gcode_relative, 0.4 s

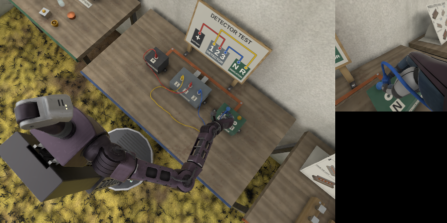R 612 -377 138, 65 38 -65, 52 -85 2, 4, tips 13 27 104, 14 49 105, 6 37 53, -8 35 47, -18 35 43. Base. Camera 178 -332 1204, 21 17 -96, 67 -74 1

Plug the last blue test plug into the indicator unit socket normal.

G91 G1 X5.3 Y2.5 Z-2.0 A0.8 B0.1 C-0.3 S0.0
M100 (thumb) -2.9 0.2 -0.6
M100 (index) -0.4 -0.9 -0.5
